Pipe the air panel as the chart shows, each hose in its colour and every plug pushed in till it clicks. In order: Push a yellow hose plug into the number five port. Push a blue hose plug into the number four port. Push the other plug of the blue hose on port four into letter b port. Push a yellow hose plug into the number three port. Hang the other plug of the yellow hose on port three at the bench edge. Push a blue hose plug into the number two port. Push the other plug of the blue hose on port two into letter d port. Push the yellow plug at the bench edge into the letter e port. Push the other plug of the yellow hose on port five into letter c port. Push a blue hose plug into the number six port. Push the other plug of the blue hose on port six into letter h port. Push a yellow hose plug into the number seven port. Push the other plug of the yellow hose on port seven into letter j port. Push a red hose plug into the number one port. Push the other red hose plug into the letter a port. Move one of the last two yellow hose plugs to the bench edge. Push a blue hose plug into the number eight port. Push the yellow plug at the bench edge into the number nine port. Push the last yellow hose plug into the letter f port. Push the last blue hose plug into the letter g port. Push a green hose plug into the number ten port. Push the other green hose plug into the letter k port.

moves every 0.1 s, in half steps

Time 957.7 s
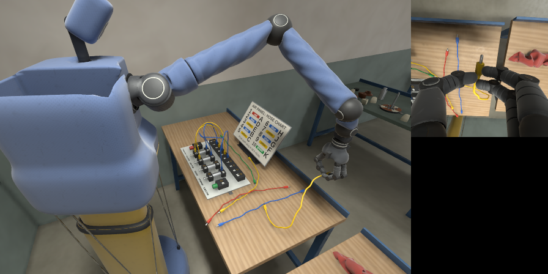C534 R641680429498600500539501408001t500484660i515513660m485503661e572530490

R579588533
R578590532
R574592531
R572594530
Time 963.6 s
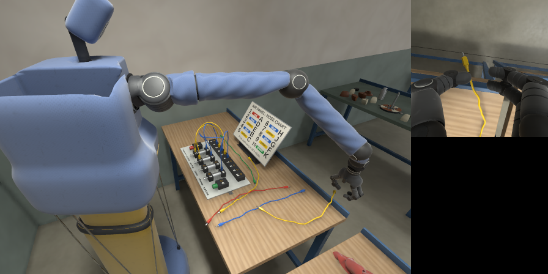C534 R687728447513598514548505413031t500473658i515526660m485526660e587575460

R504508547532474459500
R502516546530476458500
R501524544527480461500
R496530531520486474500
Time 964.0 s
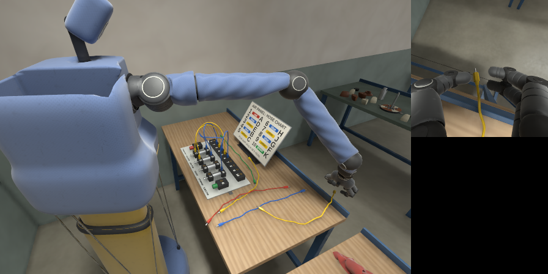C534 R688732457534587535563506423031t500473658i515526660m485526660e587576458

R491530516511494485500
R491518505
R495502502
hold
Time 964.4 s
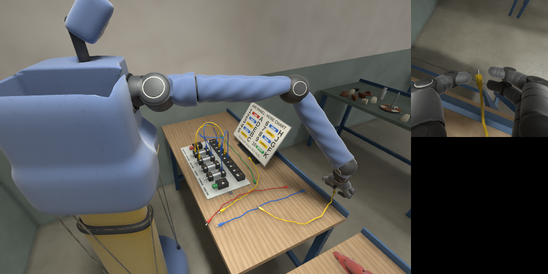C534 R687736458537584538565506424031t500473658i515526660m485526660e587579456

hold
hold
hold
hold
R493510495
